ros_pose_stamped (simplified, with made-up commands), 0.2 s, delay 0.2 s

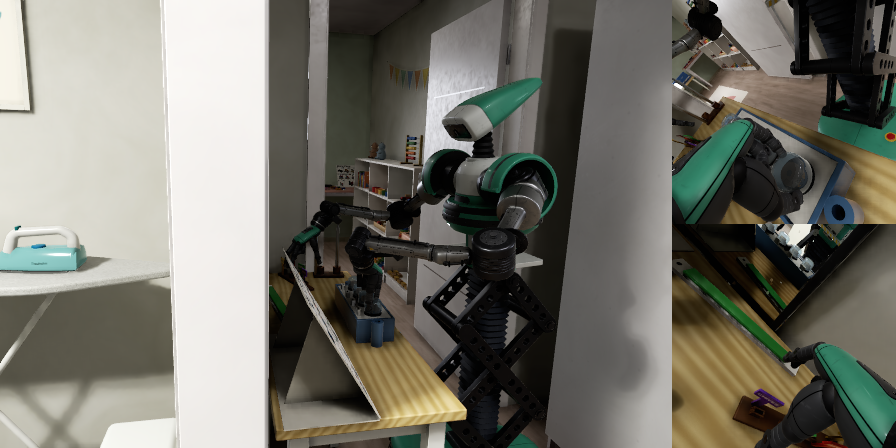R 528 -312 102, 0 1 -100, 97 22 0, 96, tips 15 -12 123, 24 106 124, 6 107 125, -10 40 66, -22 39 59. L 409 116 99, -2 0 -100, 56 83 -1, 30, tips 15 -15 124, 15 -75 125, 6 -45 63, -10 -43 56, -22 -42 51. Base. Camera 826 1310 549, -24 -95 -18, -97 24 3
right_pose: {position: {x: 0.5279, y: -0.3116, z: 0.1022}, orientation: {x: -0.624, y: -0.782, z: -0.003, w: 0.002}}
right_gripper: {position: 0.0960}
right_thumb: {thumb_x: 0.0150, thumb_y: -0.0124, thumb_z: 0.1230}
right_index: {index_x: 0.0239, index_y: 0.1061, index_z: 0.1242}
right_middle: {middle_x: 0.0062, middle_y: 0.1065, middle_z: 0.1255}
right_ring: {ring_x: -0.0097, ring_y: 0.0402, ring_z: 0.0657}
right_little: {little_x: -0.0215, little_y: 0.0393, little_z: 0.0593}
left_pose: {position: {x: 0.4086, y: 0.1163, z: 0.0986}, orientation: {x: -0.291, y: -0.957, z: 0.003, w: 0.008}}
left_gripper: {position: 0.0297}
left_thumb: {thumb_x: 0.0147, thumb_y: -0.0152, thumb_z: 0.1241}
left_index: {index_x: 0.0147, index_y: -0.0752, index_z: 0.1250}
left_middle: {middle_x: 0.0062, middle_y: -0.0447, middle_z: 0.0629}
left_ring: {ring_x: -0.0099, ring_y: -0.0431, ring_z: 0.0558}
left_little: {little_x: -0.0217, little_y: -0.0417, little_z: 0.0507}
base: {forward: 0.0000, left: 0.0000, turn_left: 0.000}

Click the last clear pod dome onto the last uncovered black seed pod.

right_pose: {position: {x: 0.5272, y: -0.3106, z: 0.0990}, orientation: {x: -0.623, y: -0.782, z: -0.004, w: 0.002}}
right_thumb: {thumb_x: 0.0151, thumb_y: -0.0119, thumb_z: 0.1229}
right_index: {index_x: 0.0241, index_y: 0.1055, index_z: 0.1242}
right_middle: {middle_x: 0.0061, middle_y: 0.1066, middle_z: 0.1254}
right_ring: {ring_x: -0.0098, ring_y: 0.0399, ring_z: 0.0654}
right_little: {little_x: -0.0214, little_y: 0.0390, little_z: 0.0593}
left_pose: {position: {x: 0.4089, y: 0.1161, z: 0.1150}, orientation: {x: -0.285, y: -0.959, z: 0.003, w: 0.008}}
left_gripper: {position: 0.0353}
left_thumb: {thumb_x: 0.0147, thumb_y: -0.0093, thumb_z: 0.1241}
left_index: {index_x: 0.0151, index_y: -0.0819, index_z: 0.1250}
left_middle: {middle_x: 0.0062, middle_y: -0.0442, middle_z: 0.0649}
left_ring: {ring_x: -0.0099, ring_y: -0.0422, ring_z: 0.0577}
left_little: {little_x: -0.0210, little_y: -0.0409, little_z: 0.0514}
base: {forward: 0.0000, left: -0.0002, turn_left: 0.000}
